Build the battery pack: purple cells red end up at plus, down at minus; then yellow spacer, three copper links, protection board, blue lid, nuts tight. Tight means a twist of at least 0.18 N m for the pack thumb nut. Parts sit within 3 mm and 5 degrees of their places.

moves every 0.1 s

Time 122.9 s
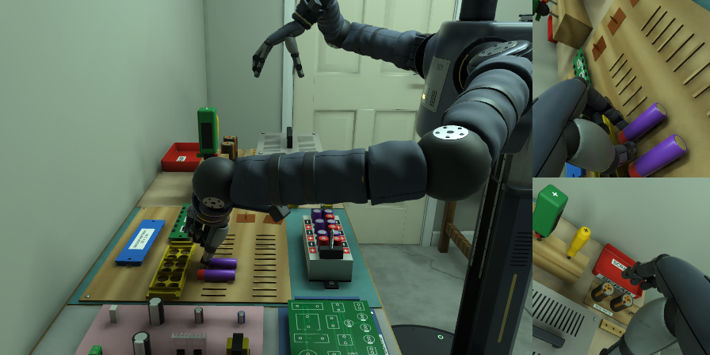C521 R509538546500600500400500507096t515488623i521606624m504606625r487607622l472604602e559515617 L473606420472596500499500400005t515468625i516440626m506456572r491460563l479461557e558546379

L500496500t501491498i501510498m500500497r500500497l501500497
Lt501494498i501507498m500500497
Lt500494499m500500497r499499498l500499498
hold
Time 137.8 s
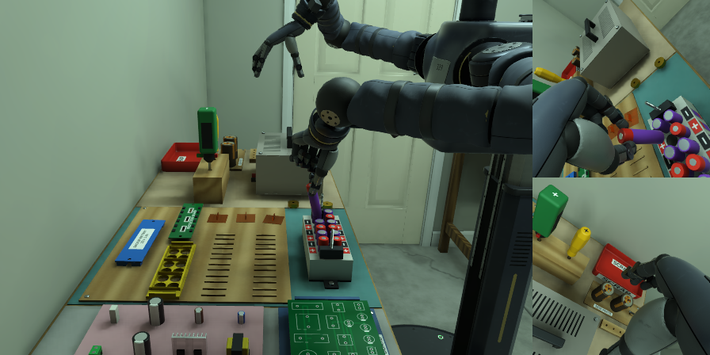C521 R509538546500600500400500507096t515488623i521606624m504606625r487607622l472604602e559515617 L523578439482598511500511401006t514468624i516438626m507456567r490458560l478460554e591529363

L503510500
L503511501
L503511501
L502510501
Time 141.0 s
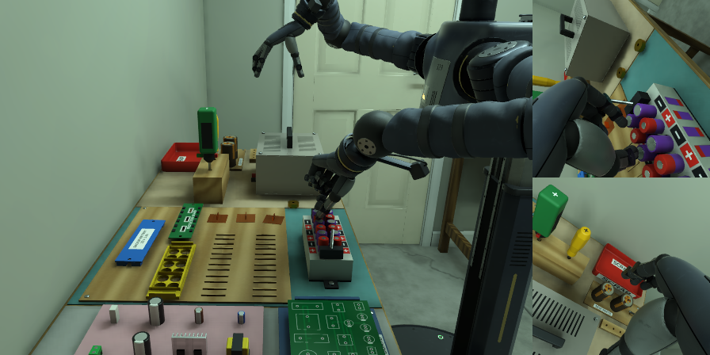C521 R509538546500600500400500507096t515488623i521606624m504606625r487607622l472604602e559515617 L526589440458591505498505400014t515473624i516434626m507456567r490458560l478460554e600527362

L485491496500490497500t500499500r500501503l500500502
L475495493500484496500i499500499m500499504r500501505
L471499491500482495500l500500502
L470500491501481495500i499500500m500500502l500500502
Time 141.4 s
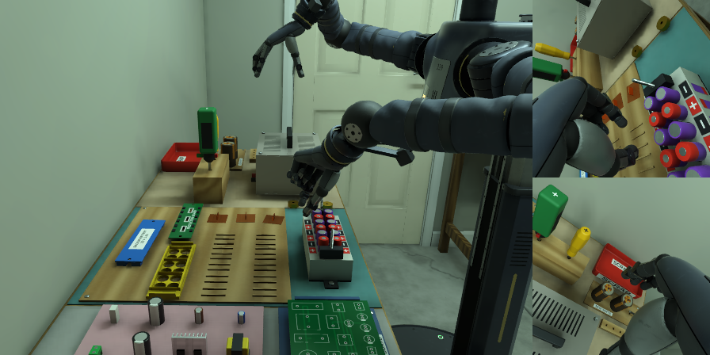C521 R509538546500600500400500507096t515488623i521606624m504606625r487607622l472604602e559515617 L518587437463593497519504402013t515473624i515434625m507455570r490459564l478460556e595528362

L470500491501481495500m499500502r500500502
L471500491501481495500l500500502e480505503
L471501491501481496500m500500502e480502504
L471502491501482496500l501500501
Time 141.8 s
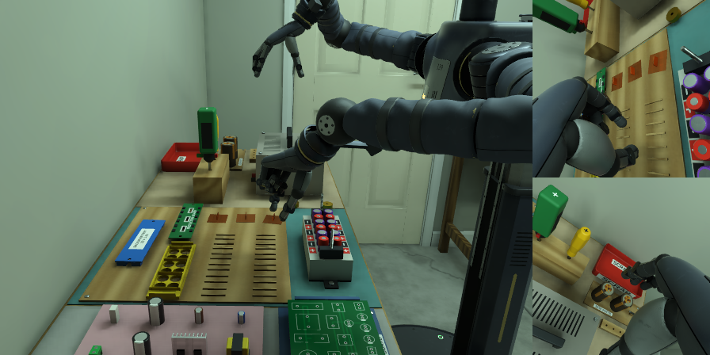C521 R509538546500600500400500507096t515488623i521606624m504606625r487607622l472604602e559515617 L505587433472596489546503411013t515473624i515433626m506455572r490460566l478460559e586531364

L471503490502482495500l501501501
L470503490503481495500m500501501
L470503490503481496500
L471503490503481497500m500501501
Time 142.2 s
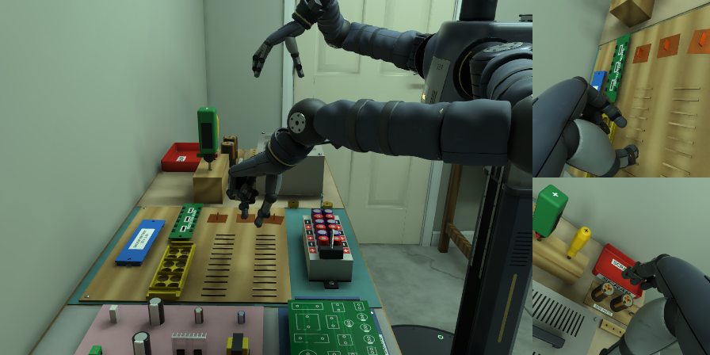C521 R509538546500600500400500507096t515488623i521606624m504606625r487607622l472604602e559515617 L492588428483598487569502427013t515472624i515433626m507456573r490460566l479461560e578533367

L471503490503481497500
L471504490503481497500
L471505490503482497500
L472505490504482497500
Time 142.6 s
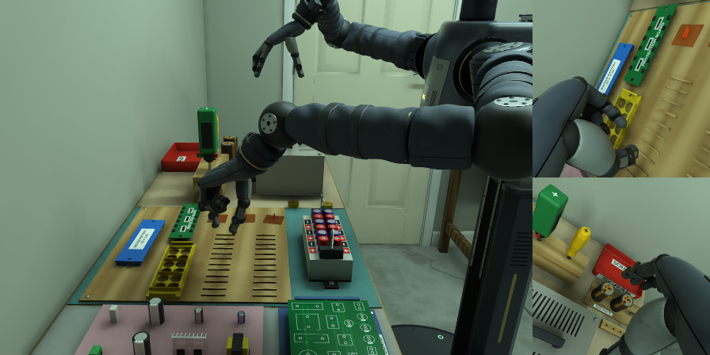C521 R509538546500600500400500507096t515488623i521606624m504606625r487607622l472604602e559515617 L480590424492599488586501450012t515472624i515434626m507457574r490460566l479461560e569535370

L472505490504481498500
L472506490504481498500
L472508490505482498500
L473509490505482499500e482502512
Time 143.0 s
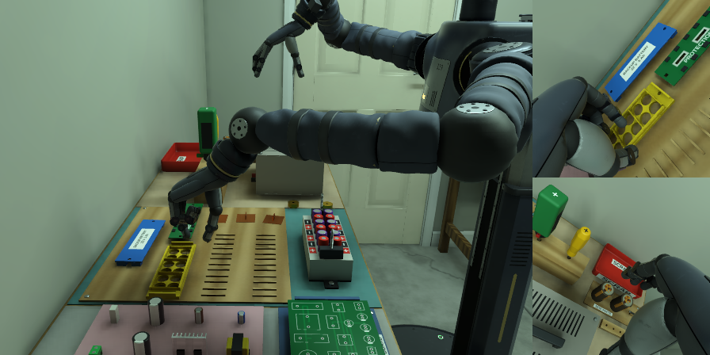C521 R509538546500600500400500507096t515488623i521606624m504606625r487607622l472604602e559515617 L468593420498600494597500475012t515472624i515434626m507457574r490460566l479461560e561538375

L476510491504483499500e484504512
L481510493503486500500t500504500i500497500e488506510
L489510495502490500500t500512500i500488500
L495507497501494500500t500520500i500480500
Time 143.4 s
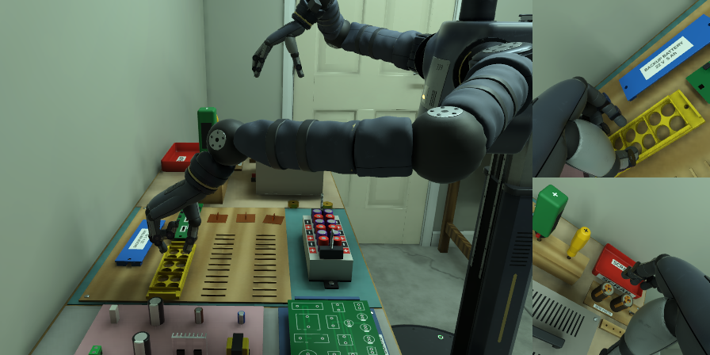C521 R509538546500600500400500507096t515488623i521606624m504606625r487607622l472604602e559515617 L460598417500600499600500496018t515476624i515430626m507457574r490460566l479461560e556540380

L499504499501497500500
L500501501
hold
hold
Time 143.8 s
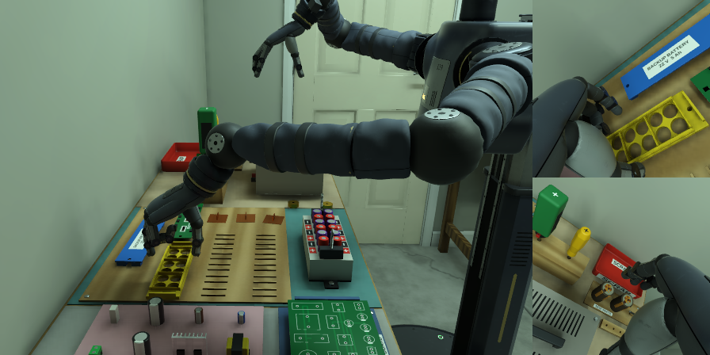C521 R509538546500600500400500507096t515488623i521606624m504606625r487607622l472604602e559515617 L460599417500600500600500499043t515493624i515413626m507457574r490460566l479461560e555540380

L499507500
L499514500
L500516500
L500513500
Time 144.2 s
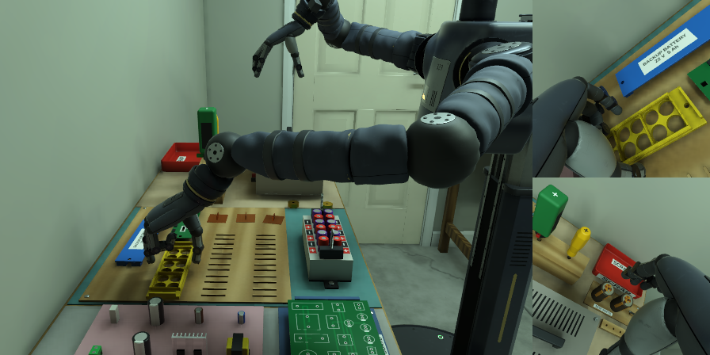C521 R509538546500600500400500507096t515488623i521606624m504606625r487607622l472604602e559515617 L459603417500600500600500499043t515493624i515413626m507457574r490460566l479461560e555542381

L500509500
L500506500
hold
hold
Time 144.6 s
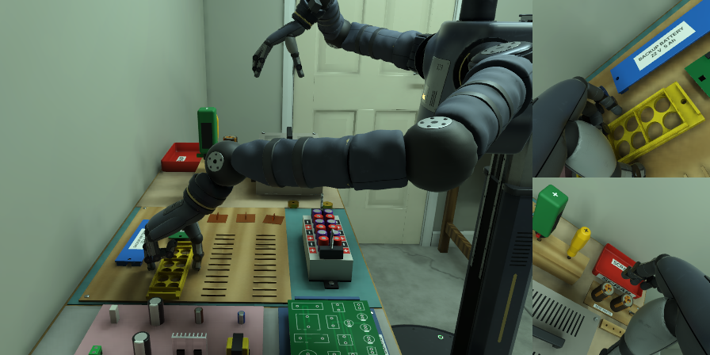C521 R509538546500600500400500507096t515488623i521606624m504606625r487607622l472604602e559515617 L459606417500600500600500499043t515493624i515413626m507457574r490460566l479461560e555543381

Lt500495500i500502500
Lt500494500i500503500
hold
Lt500496500i500503500
Lt500497500i500504500
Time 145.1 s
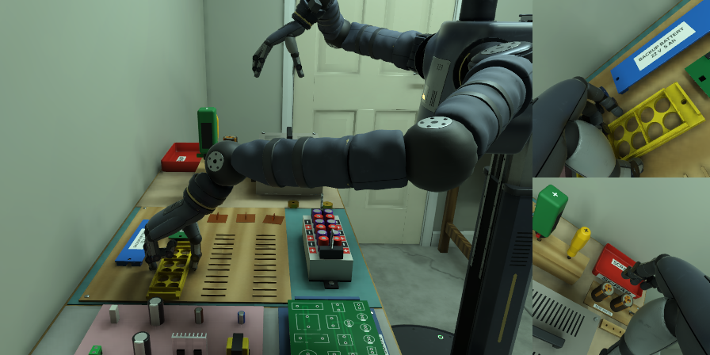C521 R509538546500600500400500507096t515488623i521606624m504606625r487607622l472604602e559515617 L459606417500600500600500499036t515487624i515416626m507457574r490460566l479461560e555543381

Lt500497500
Lt500497500i500504500
Lt500497500i500505500
Lt500501500i500500499
Lt501494499i501506499r500500499l500500499
Lt501487498i501512498m500500497r500500497l500500497
Lt501482497i501517498l501500497
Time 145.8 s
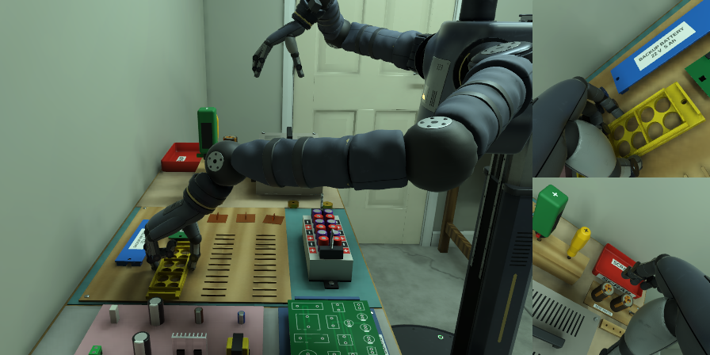C521 R509538546500600500400500507096t515488623i521606624m504606625r487607622l472604602e559515617 L459606417500600500600500499030t515484624i515421625m507457573r490460565l479461559e555543381

Lm500500497r500500497
Lt501482497i502518497m500500497r500500497l501499497
Lm500500497
Lm500500497r500500497
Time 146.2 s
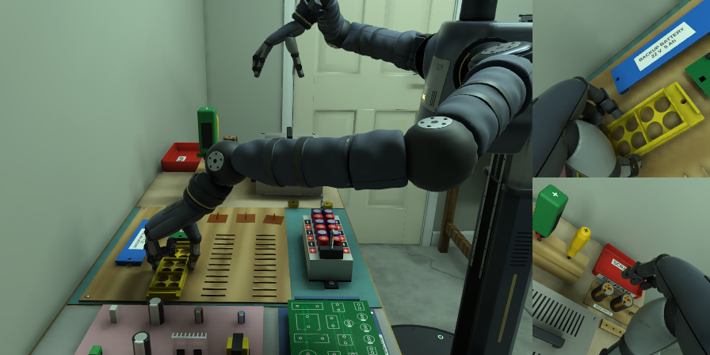C521 R509538546500600500400500507096t515488623i521606624m504606625r487607622l472604602e559515617 L459606417500600500600500499029t515483624i515422625m507456569r490460561l479460555e555543381

Lm500500497r500500497l500500498
hold
R500496500e500497500 L500497500i502517498m500500497r500499497l500500498e500495500
R500490500e500491500 L500491500e500489500
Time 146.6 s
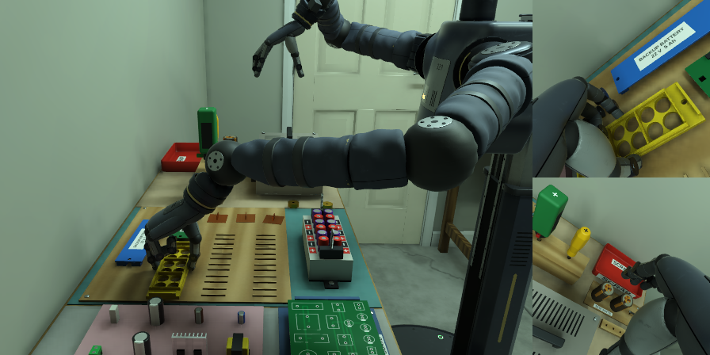C521 R509538546500600500400500507096t515488623i521606624m504606625r487607622l472604602e559515617 L459606417500600500600500499029t515483624i515422625m507456566r491460559l479460553e555543381

R500484500e500484500 L500483500e500483500
R501479500e500479500 L501478501m500499498r499499499l500499499e500479500
R501474500e500476499 L501473501e500476499
R501476500e500478499 L500475500e500479499
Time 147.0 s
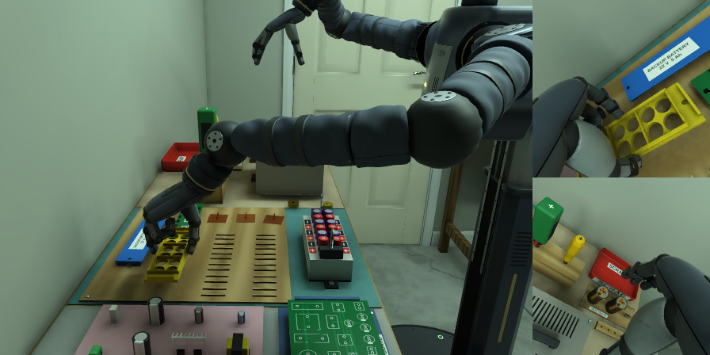C521 R509528546500600500400500507096t515488623i521606624m504606625r487607622l472604602e559506617 L459596417500600500600500499030t515483624i515422626m507456563r490458557l479459551e555534381

R500481500e500482500 L500481500r500499499l500499499e500483500
R499482500e500482500 L500482500e500483500
R500483500e500483500 L500483500e500483500
R501484500e500484500 L500483500e500483500
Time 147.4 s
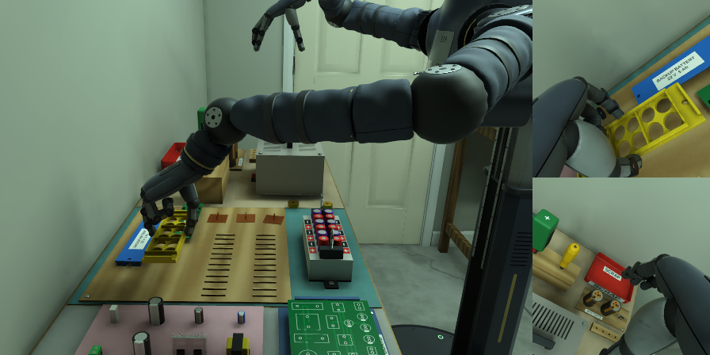C521 R509520546500600500400500506096t515488623i521606624m504606625r487607622l472604602e559498617 L459588417500600500600500499030t515483624i515422626m507455563r490458556l478458551e555526381

R501484500e500484500 L500483500e500483500
R500484500e500484500 L500484500e500484500
R500484500e500484500 L500485500e500485500
R500484500e500484500 L500485500e500485500
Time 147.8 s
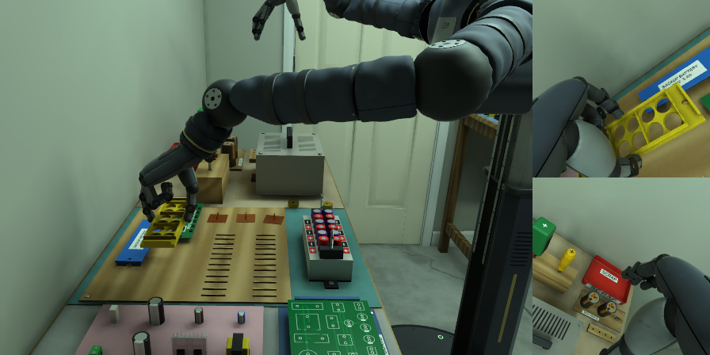C521 R509513546500600500400500507096t515488623i521606624m504606625r487607622l472604602e559491617 L459581417500600500600500499030t515483624i515422626m507455563r490458556l478458551e555519381

R500485500e500485500 L500484500e500484500
R500485500e500485500 L501484500e500484500
R500485500e500485500 L500484500e500484500
R500485500e500485500 L500485500e500485500
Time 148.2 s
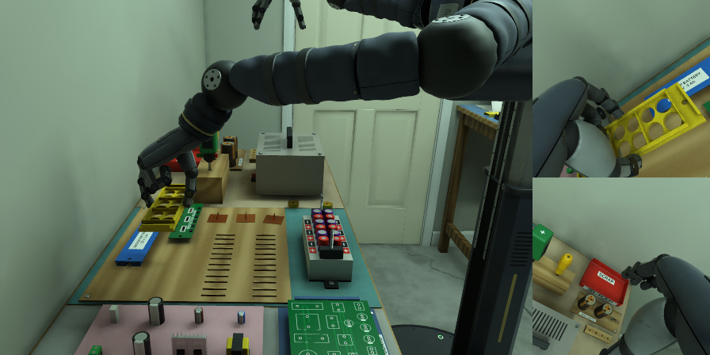C521 R509506545500600500400500507096t515488623i521606624m504606625r487607622l472604602e558484617 L459575417500600500600500499030t515483624i515422626m507455563r490458556l478458551e555512381

R500485500e500485500 L500485500e500486500
R500485500e500486501 L500486500e500486500
R501489500e500487501 L500489500e500486501
Re501492502 Le501490501
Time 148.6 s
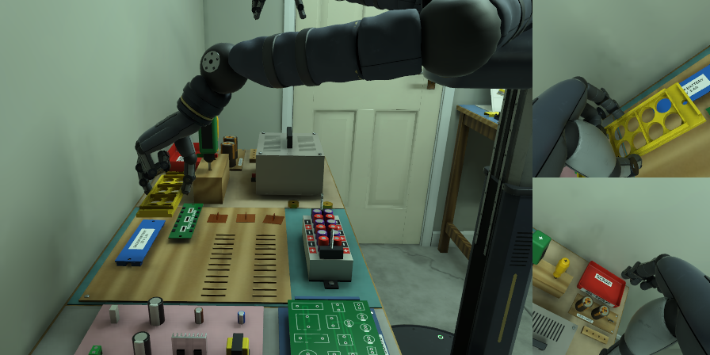C521 R509501545500600500400500506096t515488623i521606624m504606625r487607622l472604602e558478617 L459569417500600500600500499030t515483624i515422626m507455563r490458556l478458551e555506381

hold
R500500501
hold
hold
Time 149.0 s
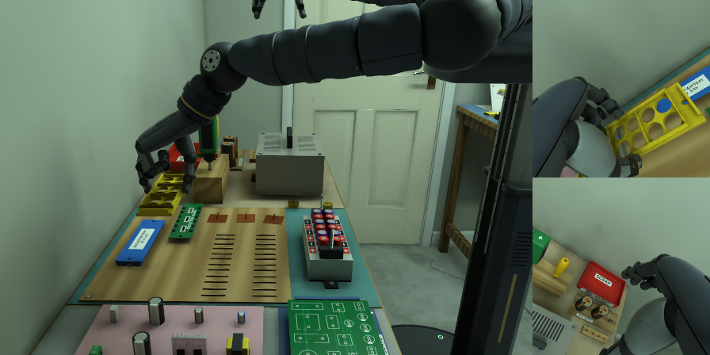C521 R509501546500600500400500507096t515488623i521606624m504606625r487607622l472604602e559478617 L459569417500600500600500499030t515483624i515422626m507455563r490458556l478458551e554505381

L512499503
L525500505
L538501507
L547501510
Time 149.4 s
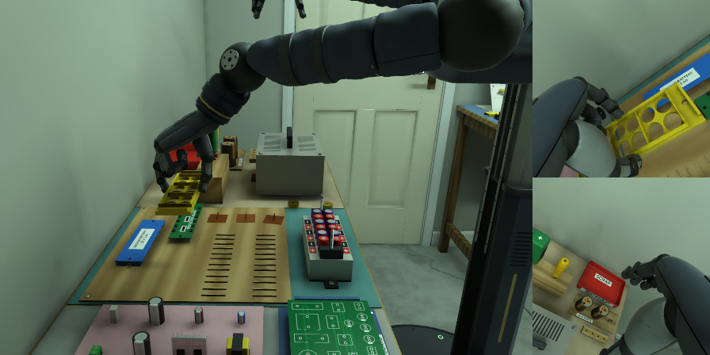C521 R509500546500600500400500507096t515488623i521606624m504606625r487607622l472604602e559478617 L468569419500600500600500499030t515483624i515422626m507455563r490458556l478458551e560505377

L552503511
L552503511
L552503511
L552504512499501500500
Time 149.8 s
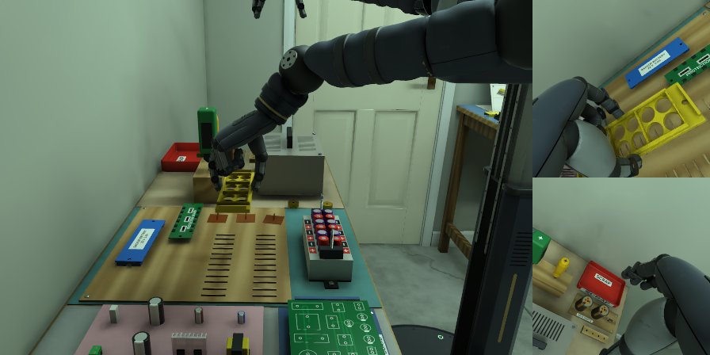C521 R509500546500600500400500507096t515488623i521606624m504606625r487607622l472604602e559478617 L491570424500600500600500499030t515483624i515422626m507455563r490458556l478458551e573503369

R500500500 L552506511
L551507511
L551508511
L550510511
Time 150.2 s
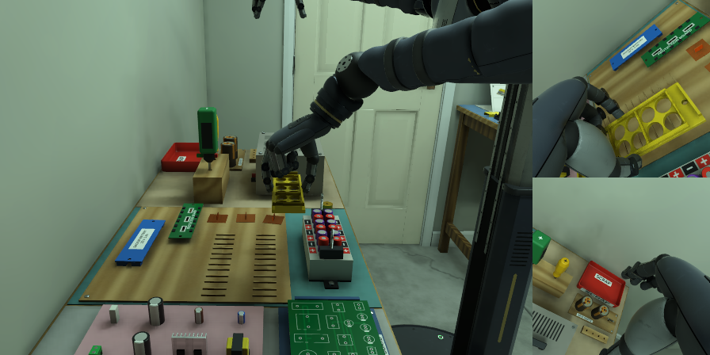C521 R509500546500600500400500507096t515488623i521606624m504606625r487607622l472604602e559478617 L513573429499600499600501498030t515483624i515422626m507455563r490458556l478458551e583501365

L544514509
L535516508
L522515505
L510512502t502482497i501517497r500499500
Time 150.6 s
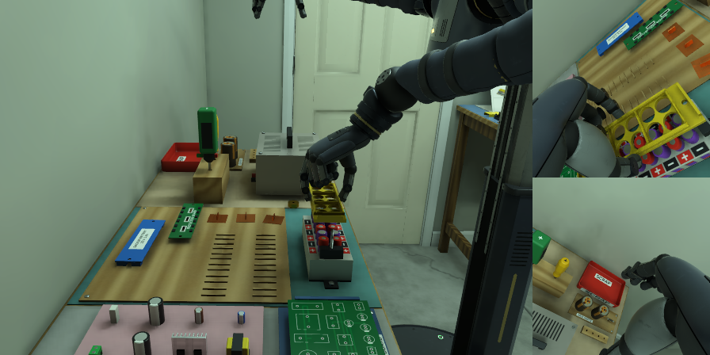C521 R509500546500600500400500507096t515488623i521606624m504606625r487607622l472604602e559478617 L528579432499600499600501498030t515483624i515422626m507455563r490458556l478458551e588501364

L503507501
hold
hold
hold
L500501500
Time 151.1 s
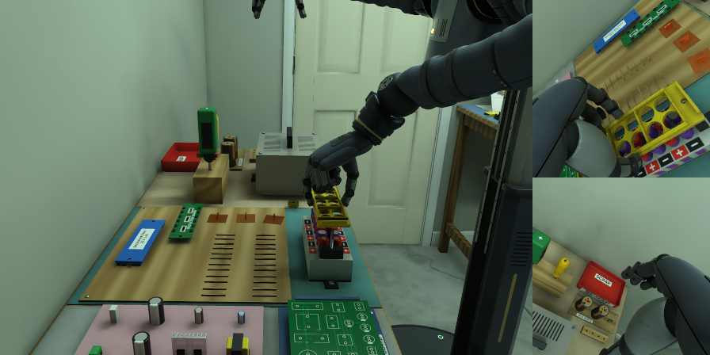C521 R509500546500600500400500507096t515488623i521606624m504606625r487607622l472604602e559478617 L529581432500600499600500498030t515483624i515422625m507455563r490457556l478458551e587502364

L500503499501500501500
L500504499
L500504499e497497500
L500504501e495499501
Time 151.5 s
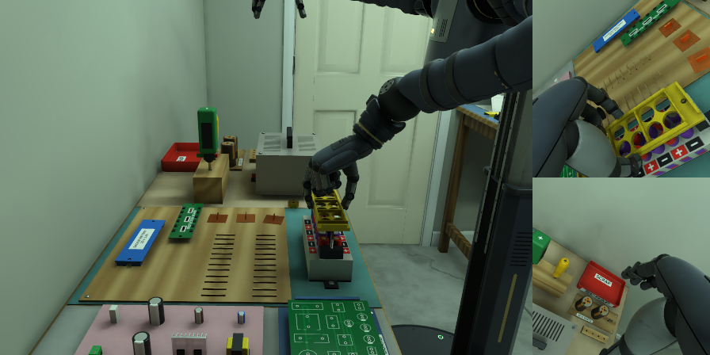C521 R509500546500600500400500507096t515488623i521606624m504606625r487607622l472604602e559478617 L529583432499600500600501498030t515483624i515422625m507455563r490457556l478458551e587502364

L500504501e498502501
hold
hold
hold
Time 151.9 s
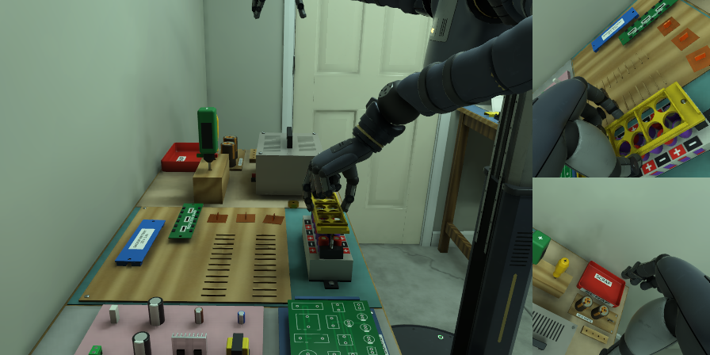C521 R509500546500600500400500507096t515488623i521606624m504606625r487607622l472604602e559477617 L529584432499600500600501498030t515483624i515422625m507455563r490457556l478458551e587502365

L500506499
L499511499501500500500
L499513500
L500511500
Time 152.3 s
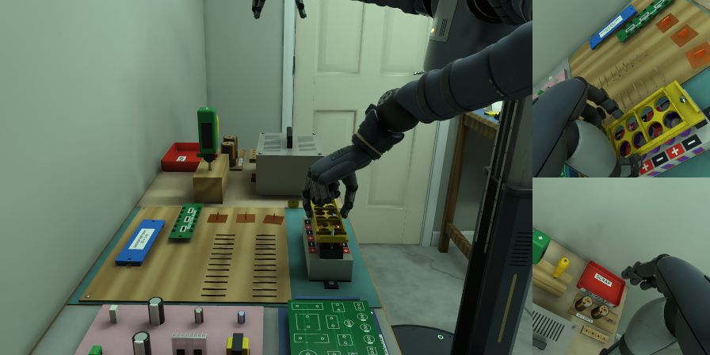C521 R509500546500600500400500507096t515488623i521606624m504606625r487607622l472604602e559477617 L529588432499600501600501498030t515483624i515422625m507455563r490457556l478458551e586504365

L500508500
L501506500
L501505500
L500505500t500486498i501513498
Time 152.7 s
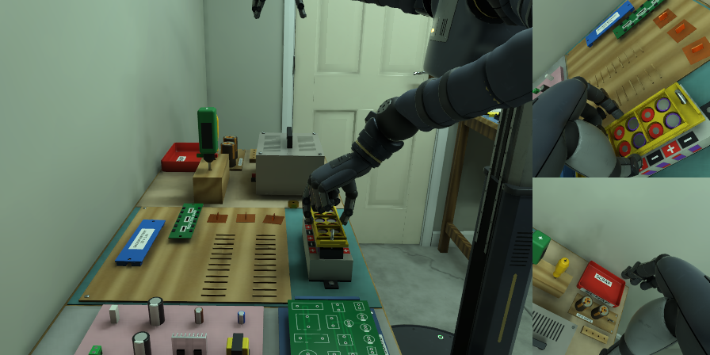C521 R509500546500600500400500507096t515488623i521606624m504606625r487607622l472604602e559477617 L529591432499600501600501498030t515483624i515422625m507455563r490457556l478458551e585505366

Lt500495500i500504500
Lt500501500i500499500
Lt500502500i500498500
Lt500503500i500497500
Lt500504500i500496500
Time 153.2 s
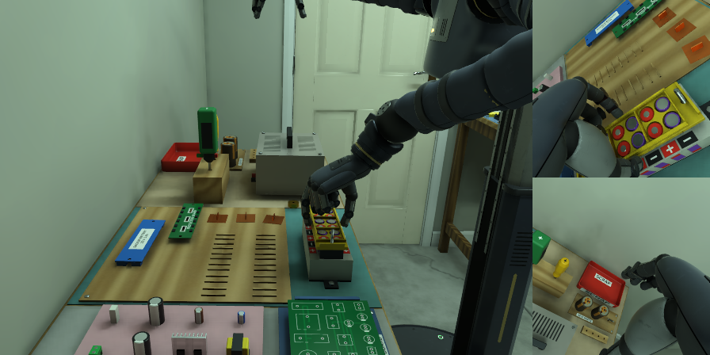C521 R509500546500600500400500507096t515488623i521606624m504606625r487607622l472604602e559477617 L529591432499600501600501498034t515486624i514419626m507455563r490457556l478458551e585506366

Lt500506500i500495500m500501505r500502503l500502504
Li501497500m500502507l500501503
Lm500501509r500502507l501502506
Lr500500504l501501503
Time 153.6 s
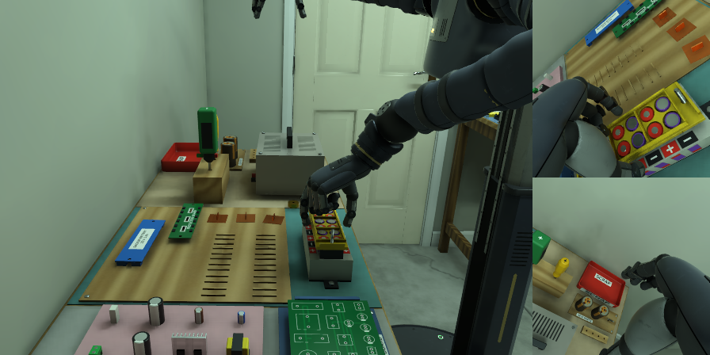C521 R509500546500600500400500507096t515488623i521606624m504606625r487607622l472604602e559477617 L529591432499600501600501498040t515491624i515415626m507457571r490459561l479460555e585506366

Lm500499504r500501503l500500502
Lr500500502l500500502
L500498500l500501502
L500493500r500500502l501501503
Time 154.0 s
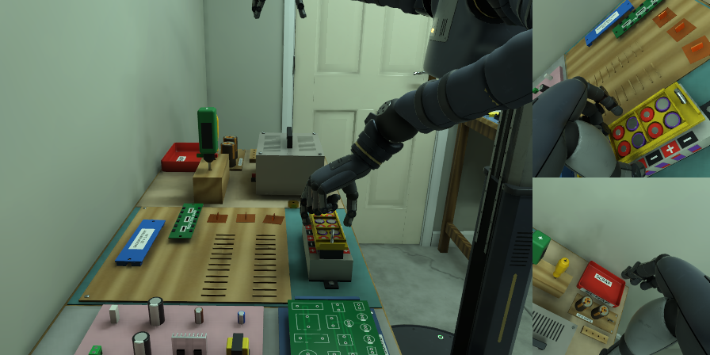C521 R509500546500600500400500507096t515488623i521606624m504606625r487607622l472604602e559477617 L529591432499600501600501498041t515492624i515415626m507456573r490459564l478461558e585506366

L497488503t500496500i500504500m500500501r500500503
L484488516t500488500i500511500
L469491530i500511500
L461496537499500499500t500490500i500512500e456524523
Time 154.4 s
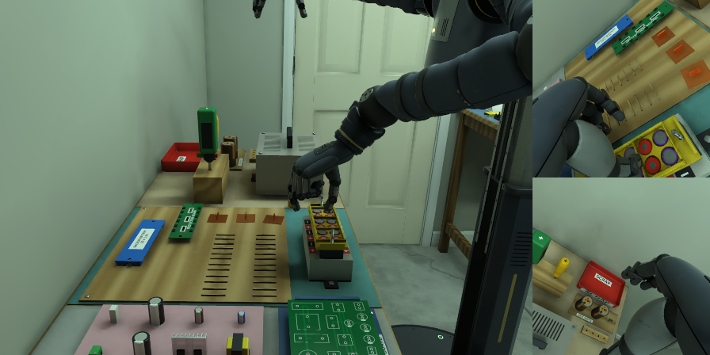C521 R509500545500600500400500507096t515488623i521606624m504606625r487607622l472604602e559477617 L520586440499600501600501498026t515482624i515425626m507456574r490459566l479461559e579509368

L460501539t500491500i500513500e454523528
L460504539t500491500i500511500e457522531
L462505538t500491500i500506500e461520533
L463507537t500498500i500505499r500500499e464518536
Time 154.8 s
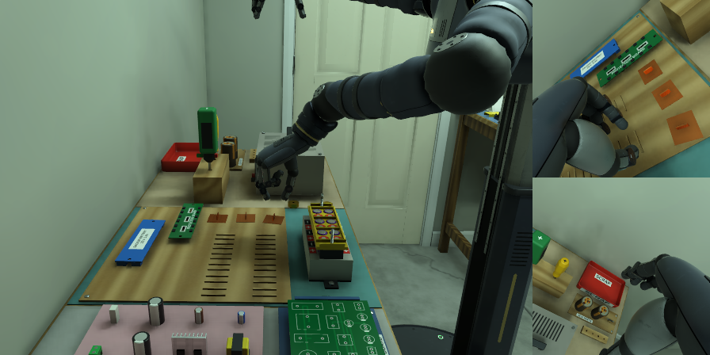C521 R509500546500600500400500507096t515488623i521606624m504606625r487607622l472604602e559478617 L503588457500600500600500498010t515472624i515437626m507456574r490459566l479461559e560518382

L464511536t500493498i501510497m500500498r500500498l500499499e467515537
L468516532500500500500t500500499i500502500m499500500r500501500l500499500e474515535
L474519525t501494499i501505499m500500499r500500499l500500499
L484517515500499500500t501491498i501507498m500500497r500500497l500500497
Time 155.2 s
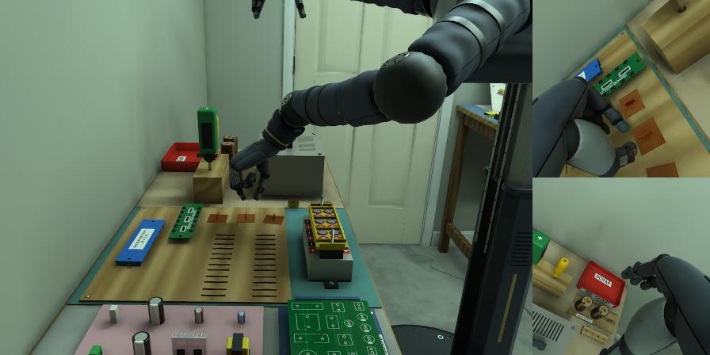C521 R508501546500600500400500507096t515488623i521606624m504606625r487607622l472604602e559477617 L490596469501600500600499498003t516468623i516443625m506456573r490460565l479461559e549525396

L494513506t500502501i500498500m500500501r500500501l500500501
L499507501t499503501i499493501
Lm500500502r500500502l500500502
Li499496501
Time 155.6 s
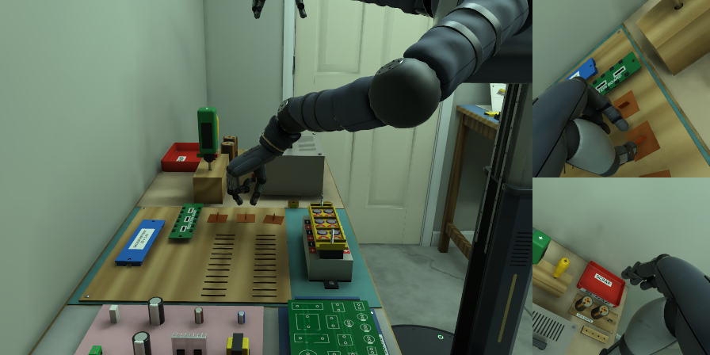C521 R509500545500600500400500507096t515488623i521606624m504606625r487607622l472604602e559477617 L489598470500600500600500499006t515469624i516439625m506456574r490460566l479461560e548527399

hold
L500502500
L500508500
L500514500
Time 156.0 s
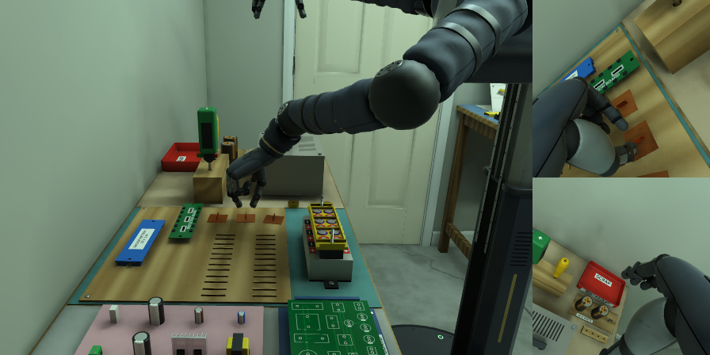C521 R509500546500600500400500507096t515488623i521606624m504606625r487607622l472604602e559477617 L489600470500600500600500499007t515469624i515438625m507456574r490460566l478461559e548528400

L500515500
L500513500
L500509500
L501506500
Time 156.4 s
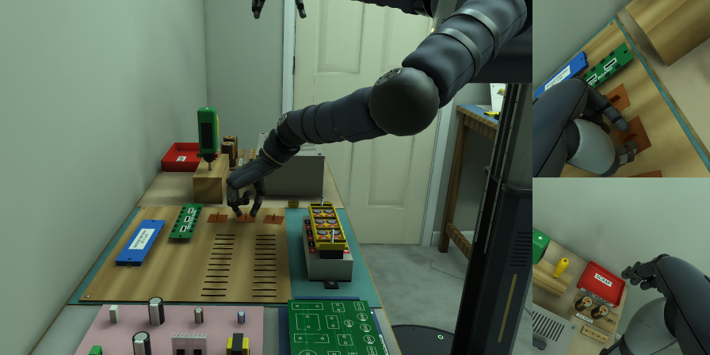C521 R509500546500600500400500507096t515488623i521606624m504606625r487607622l472604602e559477617 L489605470500600500600500499007t515469624i515438625m507456574r490460566l478461559e549530401

hold
hold
L500500500t500497500i500503500
Lt500496500i500504500
Lt500496500i500505500
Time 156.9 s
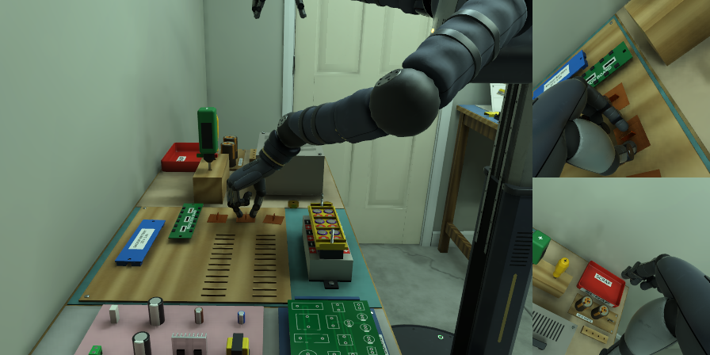C521 R509500546500600500400500507096t515488623i521606624m504606625r487607622l472604602e559477617 L489606470500600500600500499004t515467624i516440625m507456574r490460566l478461559e549531401

Lt500496500i501505500
Lt500497500i501505500
Lt500497500i501505500
Lt500496500i501505500
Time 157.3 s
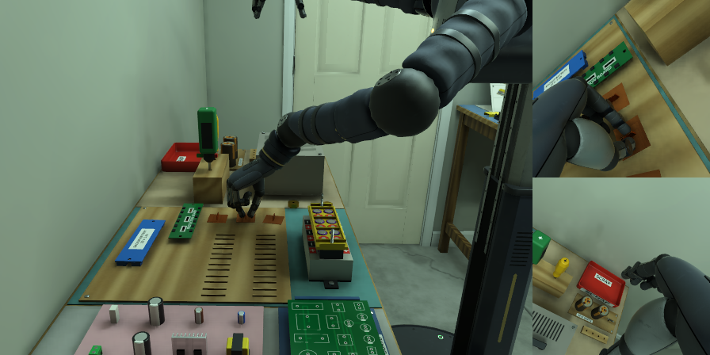C521 R509500546500600500400500507096t515488623i521606624m504606625r487607622l472604602e559477617 L489606470500600500600500499000t515463624i516445626m507456574r490460566l478461559e549531401

hold
L500499500t500496500i500501499
L500493500t500498499i500505498
L502484498t501494498i501509497m500500498r500500498l500500499
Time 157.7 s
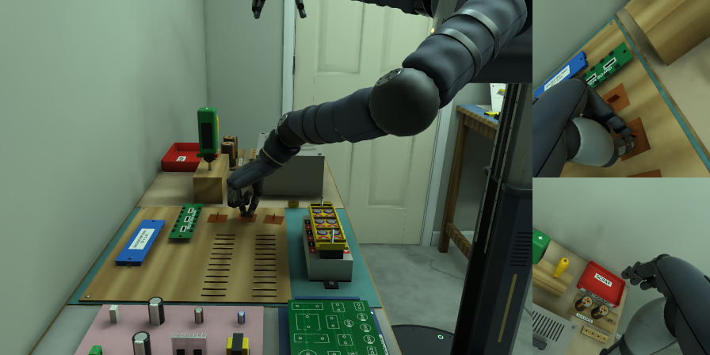C521 R509500546500600500400500507096t515488623i521606624m504606625r487607622l472604602e559477617 L489605470500600500600500499000t515462625i517448626m507456574r490460566l478461559e549530401

L512473489500499500500t502489496i502511496m500500497r500500497l501500497e504485482
L523467478500498500500t502486495i502508497m500500497e511479470
L531470469500498500500m500500497r500500497
R501499499 L536477464500498500500t502488496i501507497m500500497r500500497l501500498
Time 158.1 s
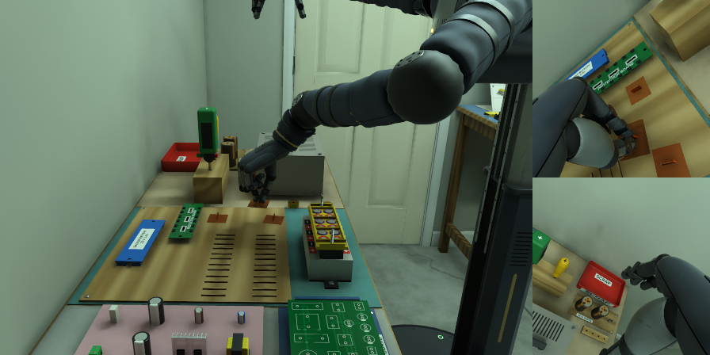C521 R509501546500600500400500507096t515488623i521606624m504606625r487607622l472604602e559478617 L498593462500600500600500501000t515462624i518451625m507456571r491460563l479461557e553523390

L538482463500498500500m500500497l500500498
L539486463500498500500m500500497r499500497l500500498
L539491462500498499500m500500497l500500498
L538494462500498499500m500500497r500499497l500499498
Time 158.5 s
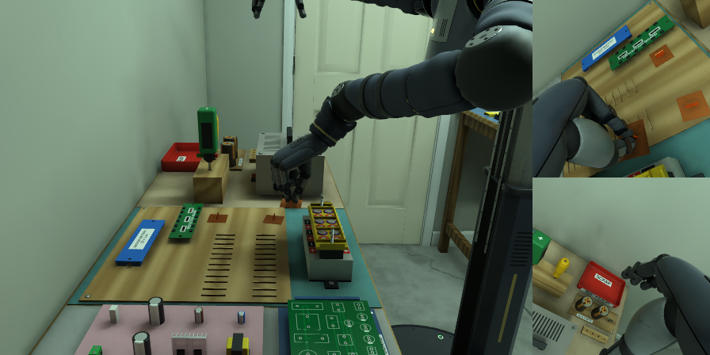C521 R509500546500600500400500507096t515488623i521606624m504606625r487607622l472604602e559478617 L514586446500600500600500504000t515463624i518451625m507456567r490460559l479461554e569515375

L535497466500498500500
L531501471500498500500m500499497r500499498l500499498
L522503479
L513503488
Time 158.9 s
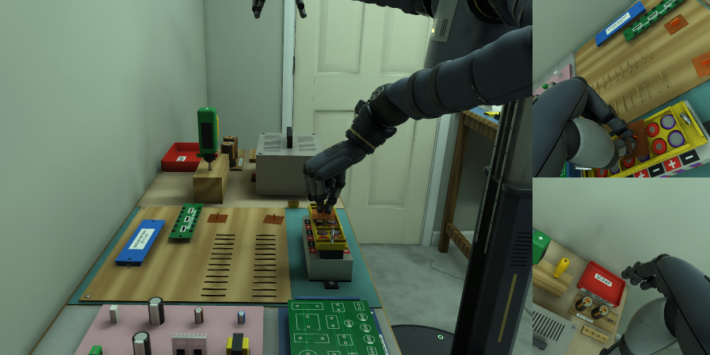C521 R509500545500600500400500507096t515488623i521606624m504606625r487607622l472604602e559478617 L527586433499600500600501507000t515463624i518451625m507455563r490459557l478459552e583506366

L506502495t502487496i500506498r500499499l500499499
L501501498499500499500
hold
Lt503487495i502508497r499498499
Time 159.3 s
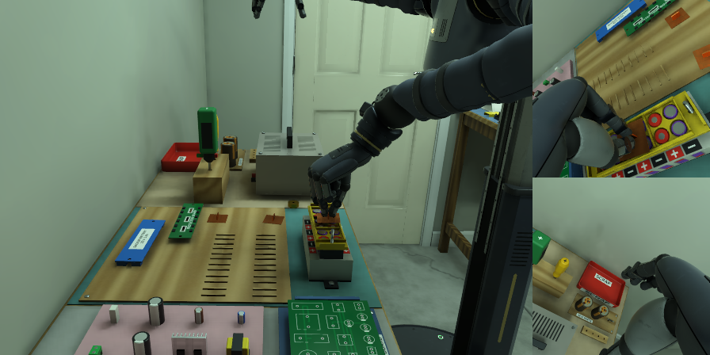C521 R509500546500600500400500507096t515488623i521606624m504606625r487607622l472604602e559478617 L529586432500600500600500507000t515461624i517449625m507455563r490458556l478458551e585506366

L500500500500499501500
L499500500498495504500
L499501501496493507500t502490497i501511496
L499501501497495506500e492507504
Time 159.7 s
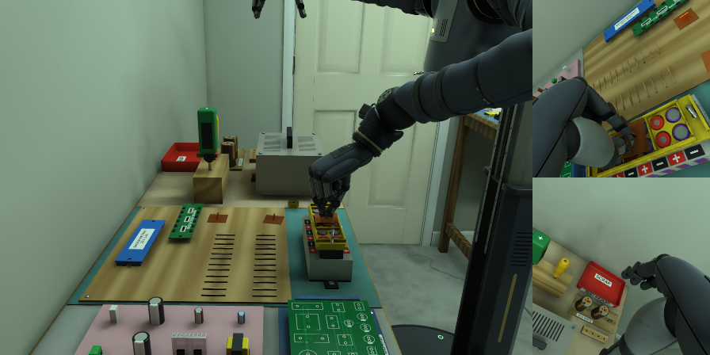C521 R509500546500600500400500507096t515488623i521606624m504606625r487607622l472604602e559478617 L528587432495600497599505513000t516460624i518448626m507455563r490457556l478458551e583508367

L500502500
L499503499
L500504500
L500504500
